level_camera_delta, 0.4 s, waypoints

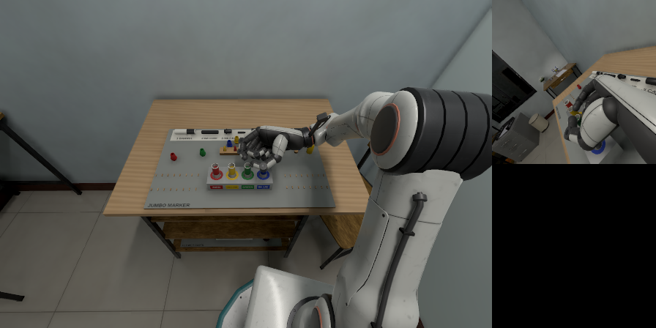R 2 507 412, -66 33 -67, -71 0 70, 4, tips 25 48 155, 25 85 157, 9 62 98, -14 57 85, -31 58 77. Camera 1435, 0 78 63, 100 0 0

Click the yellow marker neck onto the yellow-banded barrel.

R500477500500501500499t499500500i499499500m499501507r500500505l501498505
